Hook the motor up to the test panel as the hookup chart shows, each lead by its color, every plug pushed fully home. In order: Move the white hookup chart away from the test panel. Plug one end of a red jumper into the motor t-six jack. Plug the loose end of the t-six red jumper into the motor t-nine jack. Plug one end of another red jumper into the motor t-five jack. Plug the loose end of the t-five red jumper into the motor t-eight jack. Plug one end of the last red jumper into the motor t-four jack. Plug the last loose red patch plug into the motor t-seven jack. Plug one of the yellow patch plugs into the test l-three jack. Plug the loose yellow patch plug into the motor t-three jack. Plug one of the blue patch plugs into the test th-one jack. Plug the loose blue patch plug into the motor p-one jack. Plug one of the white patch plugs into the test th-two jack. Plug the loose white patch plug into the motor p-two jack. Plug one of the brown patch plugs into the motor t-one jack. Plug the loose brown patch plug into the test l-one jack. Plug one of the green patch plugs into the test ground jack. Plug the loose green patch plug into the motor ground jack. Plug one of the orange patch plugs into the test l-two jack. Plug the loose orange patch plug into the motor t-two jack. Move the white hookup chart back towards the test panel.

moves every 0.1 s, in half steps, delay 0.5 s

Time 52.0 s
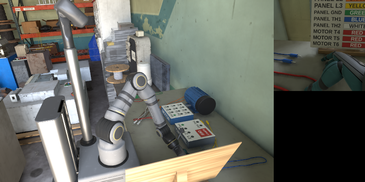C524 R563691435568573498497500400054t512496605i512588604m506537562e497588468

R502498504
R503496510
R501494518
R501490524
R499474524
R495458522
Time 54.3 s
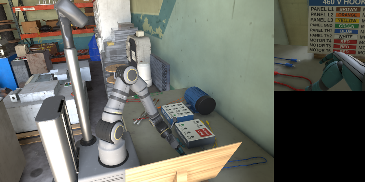C524 R554677441568573498497500400048t512498604i513580604m506537562e486575457

R645462484497446516500
R647494484497434514500
R635532484496430508500e569538524
R617564485496434506500
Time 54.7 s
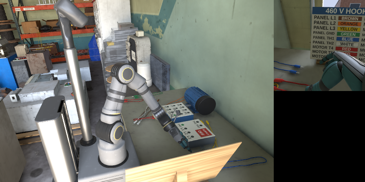C524 R561664441566575500500500400048t512498604i513581604m506537562e482569447

R588594489498448504500
R562612493500464504500
R534612496
R518598499
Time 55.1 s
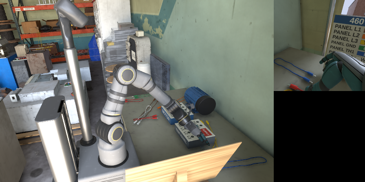C524 R582658439557580516526500403048t512498604i513581604m506537562e489572446

R508574502
R502552502
R500530500
hold
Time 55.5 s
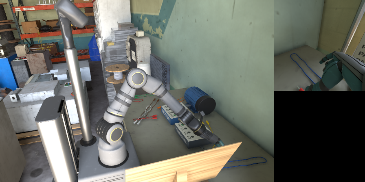C524 R596671438550582528550499414048t512498604i513581604m506537562e502581452

hold
hold
hold
R500502500500498500500t500502498i500497497
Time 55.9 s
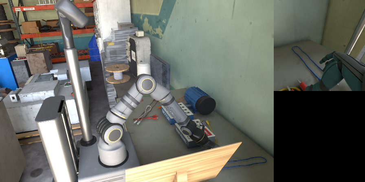C524 R597682438549582530552500415048t512498604i513581604m506537562e508586450

R500504502500496500500t500506494i500491490
R500506506500494500500t500512488i500488488
R500506508500490500500t500512489i500490491
R501508510500490500500t501510492i501490496
R499508510500488500500t501509497
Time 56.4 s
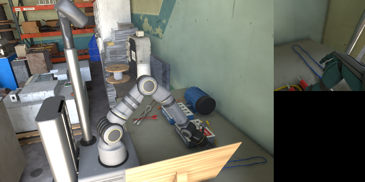C524 R597683438549582530552500415048t512498604i513580604m506537562e509586450

R499508510500488500500
R499508510500488500500t500502499i500499499
R501508510500488500500t500503499i500497498m500500499
R501508512500488500500t500501500i500499500m500500501
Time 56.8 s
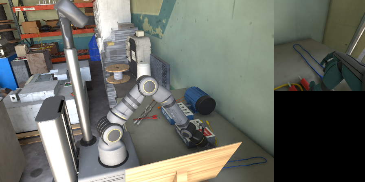C524 R597684439548582532555500417029t513510593i513567592m506537562e510586448

R501510510500488500500t500499500i500499500
R499508512500488500500t500502500i500496500m500500499
R499508510500488500500t501500500i500501500m499500500
R499508510500488500500t500501500i500501500
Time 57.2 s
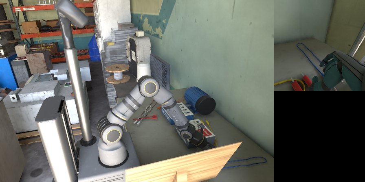C524 R597685441546582535560500420020t513517591i514561591m506537562e511586445

R499510510500488500500m500500501
R501510510500488500500
R500508508502490500500
R500506508502492500500
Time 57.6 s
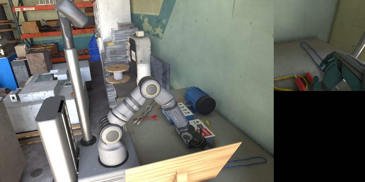C524 R597687443544582537565500424017t513518590i514559591m505537562e512587443

R500504504500494500500
hold
R500500500
hold
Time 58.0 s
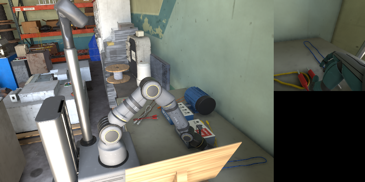C524 R596688444541582540569500428018t514518590i514561591m505537562e513587441

hold
R500506498
R500514500
R502526500
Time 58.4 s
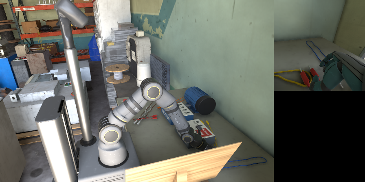C524 R596689445540582541572500430018t514518590i514561591m505537563e513588440

R504532502
R504530502
R504524504
R502514502
hold
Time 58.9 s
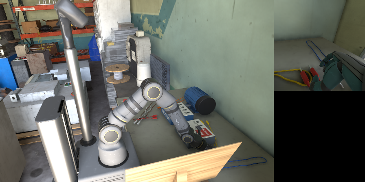C524 R596690445540582541572500431018t514518590i514561591m505537563e514589440

hold
hold
Rt500505500i500496500
R500502502
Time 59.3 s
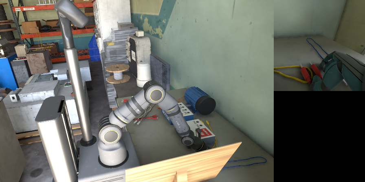C524 R597694446540582541572500430018t514518590i514561591m505537563e516591440

Ri500496500
R502500500500500500500i501496500
Ri501496501
Rt500503500i501496501
Rt500503500i500495500
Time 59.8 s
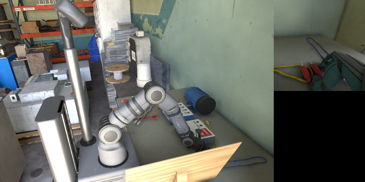C524 R597694445540582541572500431016t514519590i514559591m505537563e516591440

Rt500504500i500495500
Ri500495500
Rt500504500i501495500
Rt499501499i500498499
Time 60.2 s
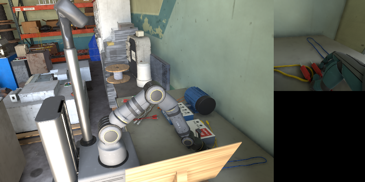C524 R597694446540582541572500431011t515522591i515554592m505537563e516591440

Rt500505497i501495497m500500498
Rt500509496i501492495m500500497
Rt500507497i501493496
Rt500504499i501496498m500500497
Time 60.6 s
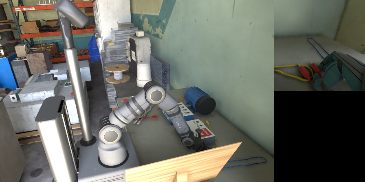C524 R597694446540582541572500431006t515524591i515549592m505537563e516591440

Rm500500497
Ri501496498
Rm500500497
hold
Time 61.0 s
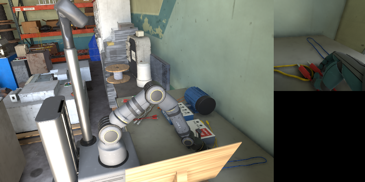C524 R597694446540582541572500430003t515526590i515547591m505537560e516591440

hold
Rt500505498m500500498
hold
hold
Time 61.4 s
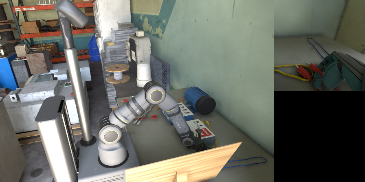C524 R597694446540582541572500430004t515526590i516547591m505537557e516591440

hold
hold
hold
hold
